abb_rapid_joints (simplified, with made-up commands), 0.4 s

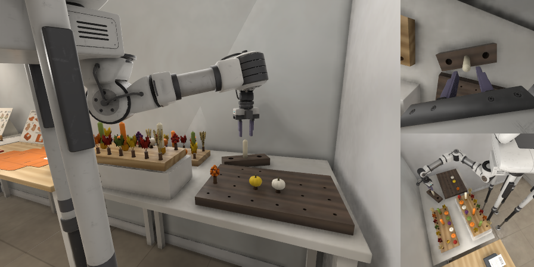R joints 41 100 -98 83 -78 83 -13, 823 3 153, -1 0 -100, 81 -59 -1, 40. Torso joints 676. Base. Camera 49 -531 382, 65 72 -23, 73 -68 -5
MoveAbsJ [40.8,100.1,-98.5,83.2,-78.5,83.1,-13.2], v10, fine, tool0;
g_MoveTo 40.0;
Set_torso [675.5];
Set_base [0.0,0.0,0.0];

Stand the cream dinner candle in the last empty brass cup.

MoveAbsJ [40.8,99.4,-99.2,83.6,-79.2,82.3,-12.9], v10, fine, tool0;
